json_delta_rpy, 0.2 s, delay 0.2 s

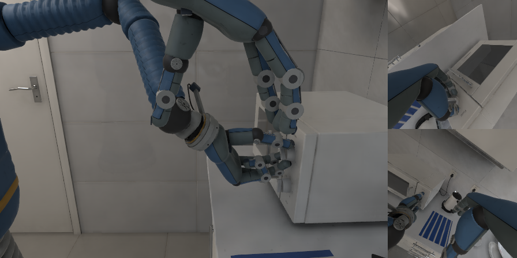R 719 -157 1196, 0 0 -100, 100 0 0, 154, tips 26 -17 196, 37 167 199, 7 168 200, -22 168 194. L 908 89 1015, 100 3 0, 2 -32 95, 28, tips 26 -47 198, 42 -101 199, 11 -101 199, -19 -68 91. Camera 681 -577 1319, 0 94 -33, 100 0 -1

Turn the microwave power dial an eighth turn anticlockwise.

{"right": {"position": {"x": 0.0, "y": -0.2, "z": 0.0}}, "left": {"position": {"x": 0.5, "y": 0.2, "z": 0.1}, "grip": 0.28, "thumb": {"thumb_x": -0.2, "thumb_y": 6.2, "thumb_z": 0.1}, "index": {"index_x": -0.1, "index_y": -5.5, "index_z": -0.1}, "middle": {"middle_x": 0.0, "middle_y": -6.7, "middle_z": 0.1}, "ring": {"ring_x": 0.0, "ring_y": 1.1, "ring_z": 4.0}}}
